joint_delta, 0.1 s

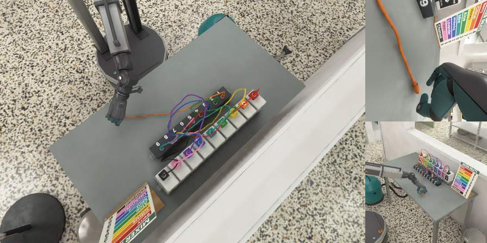R joints 22 71 173 -56 -46 26, 658 -391 29, -33 -56 -76, 86 -51 0, 7, tips 17 29 104, 18 66 105, 6 36 86, -9 31 78, -18 32 70. Torso joints 662. Base. Camera 1078 -308 948, -20 18 -96, 61 79 2

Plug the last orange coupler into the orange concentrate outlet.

R497491505492503513500t500499500i500500500m500500500r500500499l500500501 B500500500
